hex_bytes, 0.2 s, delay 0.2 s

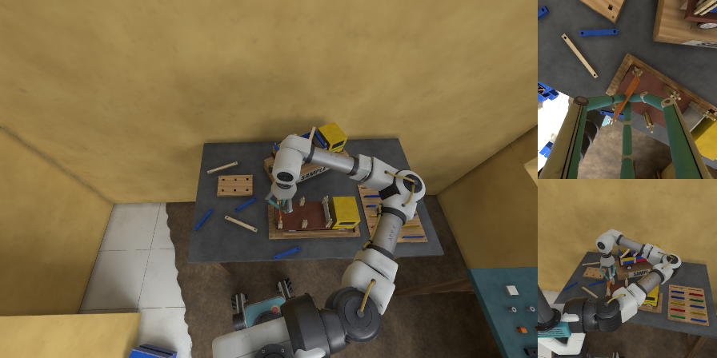R 45 842 354, -2 100 0, 100 2 3, 1, tips 0 -9 200, 5 2 199, -5 2 199. Base. Camera 1816, 0 87 49, 100 0 0

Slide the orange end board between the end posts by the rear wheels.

801802833800800800FE4800800800800800800800800800800800800
